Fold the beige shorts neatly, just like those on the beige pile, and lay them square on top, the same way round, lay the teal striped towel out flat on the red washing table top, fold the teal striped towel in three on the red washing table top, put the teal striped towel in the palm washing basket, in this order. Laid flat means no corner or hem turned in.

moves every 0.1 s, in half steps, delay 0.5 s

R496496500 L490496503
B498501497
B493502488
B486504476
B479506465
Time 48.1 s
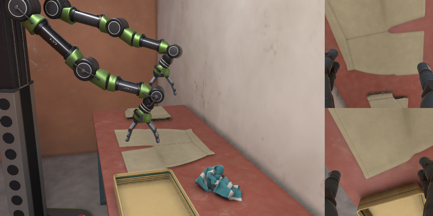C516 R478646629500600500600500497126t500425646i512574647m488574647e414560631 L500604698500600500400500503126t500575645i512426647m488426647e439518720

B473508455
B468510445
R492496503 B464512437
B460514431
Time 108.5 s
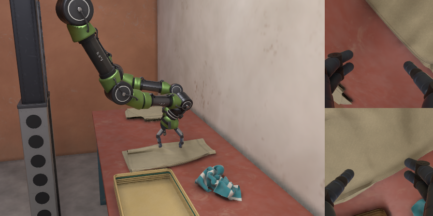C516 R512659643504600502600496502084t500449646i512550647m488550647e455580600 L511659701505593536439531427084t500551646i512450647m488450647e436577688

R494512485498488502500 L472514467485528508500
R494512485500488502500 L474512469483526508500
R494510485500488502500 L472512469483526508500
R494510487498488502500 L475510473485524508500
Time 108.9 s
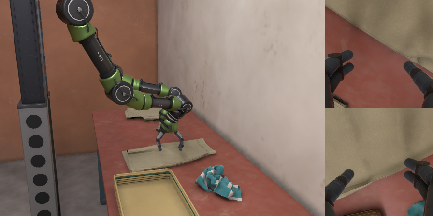C516 R511663640504600501599496511084t500449646i512550647m488550647e455579600 L507663695506597525423520440084t500551646i512450647m488450647e435577687

R492510487498490502500 L477508472487522506500
R495508489498490500500 L477506476487518506500
R493506489500492502500 L479506478487516506500
R493506491500492502500 L480504480489516505500
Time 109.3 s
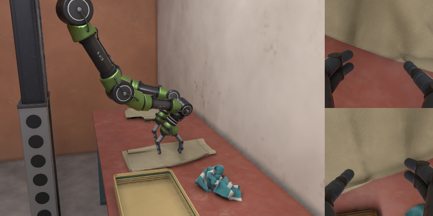C516 R511665637502600501598498518084t500449646i512550647m488550647e456579600 L503665689505599516414512451084t500551646i512450647m488450647e434578687

R495506491 L482504482491514505500
R497502494500496500500 L487502487
hold
hold
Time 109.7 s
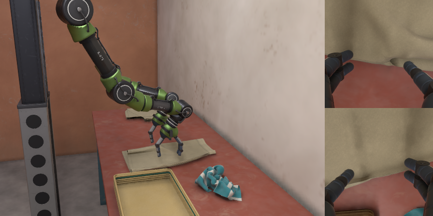C516 R510667635501600500597499525084t500449646i512550647m488550647e456579600 L498667684502600505407504464084t500551646i512450647m488450647e433578686

hold
hold
hold
hold
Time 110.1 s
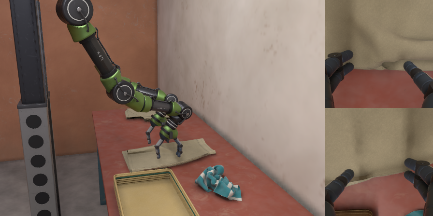C516 R509668634500600501596500529084t500449646i512550647m488550647e456579600 L496668681500600500404500471084t500551646i512450647m488450647e433579686

R496500500 L498498502
hold
hold
R498498500
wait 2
R498502500 L498504498
R498506500 L498508498
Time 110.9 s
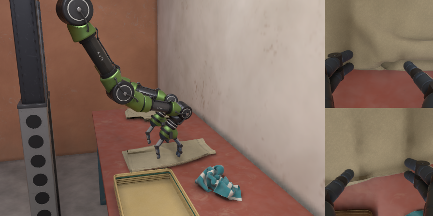C516 R509668634500600501596500529084t500449646i512550647m488550647e456579600 L495668681500600500404500471084t500551646i512450647m488450647e433579686

R498512500 L498512498
R498514500 L498514498
R498518500 L498516496
R498518500 L500518496
R498520500 L500520496
R498518500 L498520496
